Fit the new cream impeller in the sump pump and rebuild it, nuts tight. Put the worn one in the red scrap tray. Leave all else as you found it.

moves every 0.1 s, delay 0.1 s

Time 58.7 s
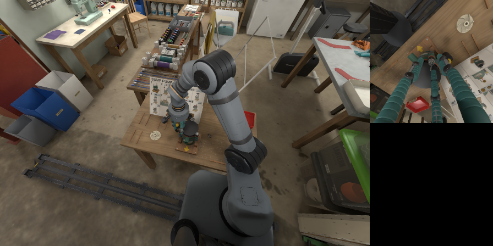C557 R490675356500600499404500529045e516557328 E515557

R500500500500559499500
R499500500500558500500
R500500500501559499500
R500500500501559499500
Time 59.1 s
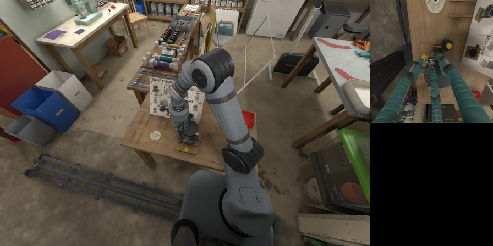C557 R490675356500600499461500592045e515556328 E515557

R500500500500559499500
R499500500500554500460
R499500500500534500460
R500500500500512499460
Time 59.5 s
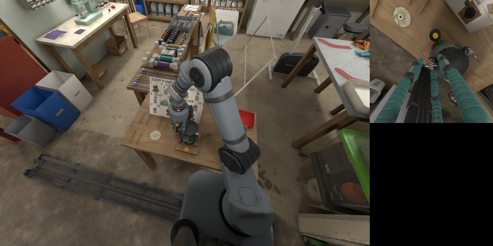C557 R490675356499600499540501592043e514555328 E515557

R501500500500502499460
R500500500
hold
hold
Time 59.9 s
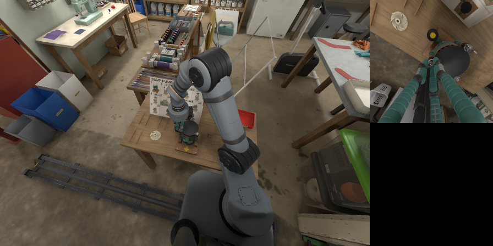C557 R490675356500600499544500590017e513555328 E515557

hold
hold
hold
hold
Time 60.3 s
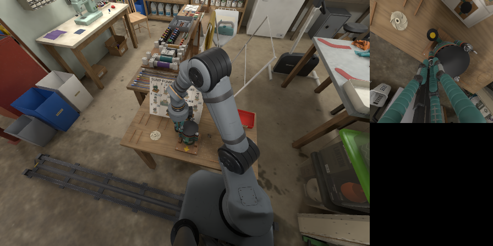C557 R490675356500600499544500590016e513555328 E515557

hold
R499500500500476501500
R499500500500451501500
R499500500500441501500
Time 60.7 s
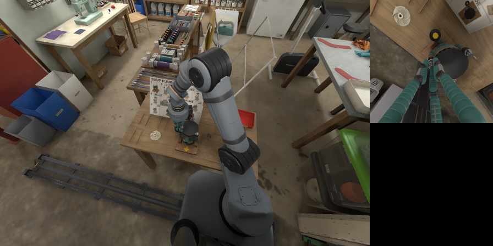C557 R490675356501600499521500598015e513556328 E515557

R499500500500442501500
R500500500499442501500
R500500500499441501500
R500500500499441501500
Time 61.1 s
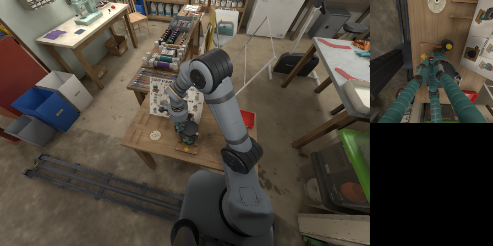C557 R489675356501600500439501579015e514556328 E515557

R500500500499441501500
R500500500499442501500
R501500500499441501500
R501500500499441501500
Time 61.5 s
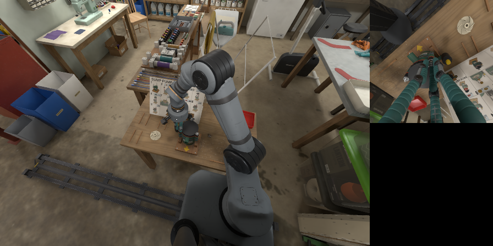C557 R489675356500600500400500504015e515557327 E515557

R501500500499441501500
R501500501499442500500
R501500501499441500500
R501500501499441500500
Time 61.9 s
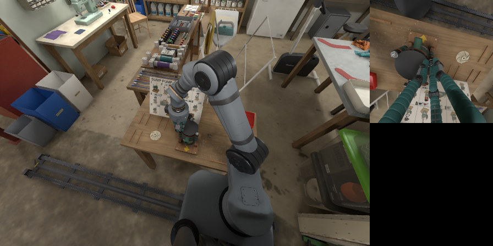C557 R490675355500600500433500426015e517557327 E515557

R501500502499442500500
R501500502499442500500
R501500502499441500500
R500500502499441500500
